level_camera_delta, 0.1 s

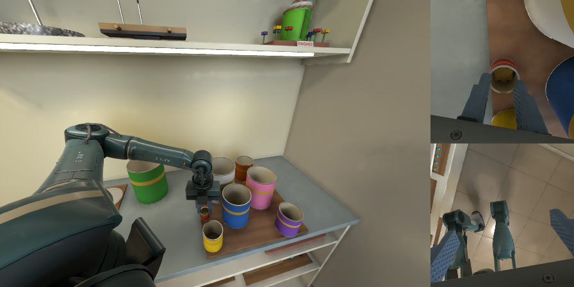R 374 207 23, 0 100 0, 76 0 -66, 110. L -40 457 361, 0 100 0, 100 0 -2, 29. Base. Head 41 27. Camera 509, 0 45 89, 100 0 0

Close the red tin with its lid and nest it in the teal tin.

L501496500500500500510 B500500500 E500500
